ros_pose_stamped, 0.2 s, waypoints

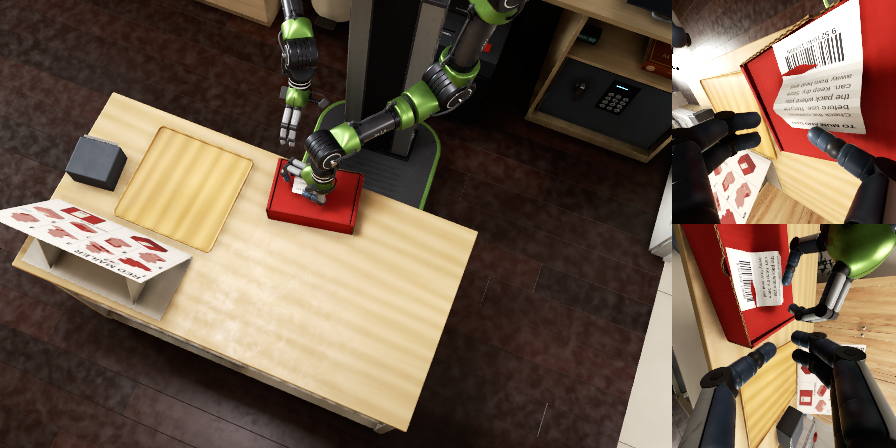R 303 -167 928, 84 7 -55, 54 4 84, 16, tips 0 -17 145, 12 16 147, -12 16 147. L 400 -117 876, -1 -57 -82, 35 77 -54, 46, tips 0 33 130, 12 -30 130, -12 -30 131. Base. Camera 1019 182 2548, -31 -9 -95, -32 95 1
right_pose: {position: {x: 0.3025, y: -0.1674, z: 0.9278}, orientation: {x: 0.596, y: 0.646, z: 0.351, w: 0.322}}
right_gripper: {position: 0.0160}
right_thumb: {thumb_x: 0.0000, thumb_y: -0.0170, thumb_z: 0.1454}
right_index: {index_x: 0.0115, index_y: 0.0164, index_z: 0.1470}
right_middle: {middle_x: -0.0115, middle_y: 0.0158, middle_z: 0.1471}
left_pose: {position: {x: 0.3999, y: -0.1171, z: 0.8764}, orientation: {x: 0.168, y: 0.939, z: -0.295, w: 0.050}}
left_gripper: {position: 0.0456}
left_thumb: {thumb_x: 0.0000, thumb_y: 0.0325, thumb_z: 0.1301}
left_index: {index_x: 0.0115, index_y: -0.0303, index_z: 0.1305}
left_middle: {middle_x: -0.0115, middle_y: -0.0301, middle_z: 0.1307}
base: {forward: 0.0000, left: 0.0000, turn_left: 0.000}

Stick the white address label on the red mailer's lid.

right_pose: {position: {x: 0.3023, y: -0.1673, z: 0.9275}, orientation: {x: 0.596, y: 0.646, z: 0.351, w: 0.322}}
right_gripper: {position: 0.0159}
right_thumb: {thumb_x: 0.0000, thumb_y: -0.0173, thumb_z: 0.1455}
right_index: {index_x: 0.0115, index_y: 0.0163, index_z: 0.1470}
right_middle: {middle_x: -0.0115, middle_y: 0.0159, middle_z: 0.1470}
left_pose: {position: {x: 0.3929, y: -0.1178, z: 0.8591}, orientation: {x: 0.169, y: 0.939, z: -0.297, w: 0.049}}
left_gripper: {position: 0.0457}
left_thumb: {thumb_x: 0.0000, thumb_y: 0.0328, thumb_z: 0.1304}
left_index: {index_x: 0.0115, index_y: -0.0307, index_z: 0.1304}
left_middle: {middle_x: -0.0115, middle_y: -0.0304, middle_z: 0.1308}
base: {forward: 0.0001, left: -0.0001, turn_left: 0.000}
